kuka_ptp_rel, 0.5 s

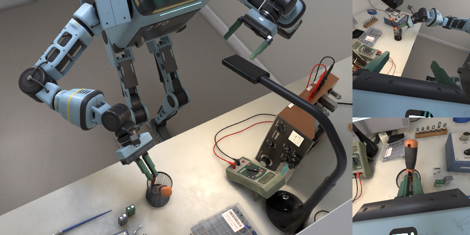R joints 59 61 -30 113 -136 51 -151, 610 -352 137, 80 17 -57, 21 -98 1, 11. L joints 81 38 -22 132 -85 79 -5, 412 86 328, 16 -86 -49, -99 -17 -3, 110. Torso joints 364. Camera 1102 -701 1259, -46 38 -80, 52 85 10

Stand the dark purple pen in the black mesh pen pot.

R: PTP_REL {A1 -0.31, A2 -0.07, A3 -0.09, A4 -0.17, A5 -0.28, A6 -0.38, A7 0.02}
R: GRIP(0.0)
